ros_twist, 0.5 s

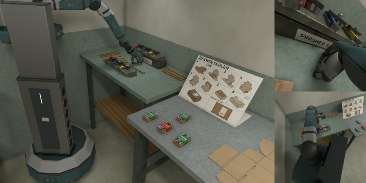R 339 -618 846, 14 0 -99, 21 -98 3, 8, tips 17 30 106, 18 63 108, 6 43 74. Base. Camera -1338 -636 1536, 87 0 -50, 3 -100 4

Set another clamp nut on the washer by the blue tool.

twist: {linear: {x: 0.000, y: 0.000, z: 0.000}, angular: {x: 0.00, y: 0.00, z: 0.00}}
gripper: {position: 0.002}
thumb: {thumb_x: 0.000, thumb_y: 0.003, thumb_z: 0.000}
index: {index_x: 0.001, index_y: -0.006, index_z: -0.001}
middle: {middle_x: 0.000, middle_y: 0.000, middle_z: 0.000}
cmd_vel: {linear: {x: 0.000, y: 0.000}, angular: {z: 0.000}}
